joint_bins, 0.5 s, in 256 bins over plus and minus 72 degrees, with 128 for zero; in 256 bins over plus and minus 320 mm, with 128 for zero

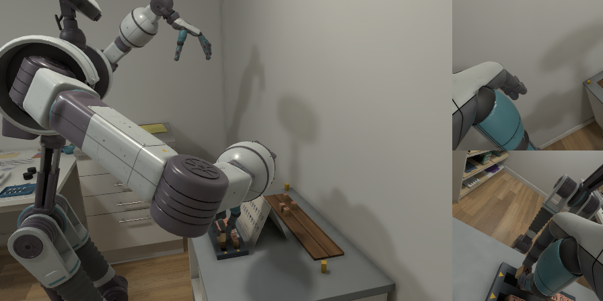R joints 74 49 -81 109 100 -100 -116, 453 -202 79, -2 1 -100, -100 6 3, 1, tips 21 42 153, 24 72 155, 9 55 79. L joints 18 89 37 123 90 -92 32, 480 462 584, 0 0 -100, -100 0 0, 119, tips 21 14 152, 30 -130 154, 6 -130 154. Torso joints 531. Base. Camera 278 -1092 619, 20 93 -30, 97 -22 -3

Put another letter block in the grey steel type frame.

126 128 128 127 126 130 127 0 128 128 128 128 128 128 128 128 128 128 128 128 128 128 128 128 255 128 128 128 128 128 128 128 128 128 128 128 128 128
